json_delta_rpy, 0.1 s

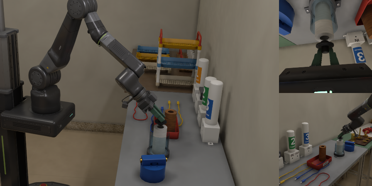R 682 -157 1027, 72 8 -69, -11 99 0, 20. Camera 899 -1628 1743, -20 90 -38, 97 24 6

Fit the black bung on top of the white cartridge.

{"arm": {"position": {"x": 0.0, "y": 0.0, "z": -4.0}, "grip": 0.00}}
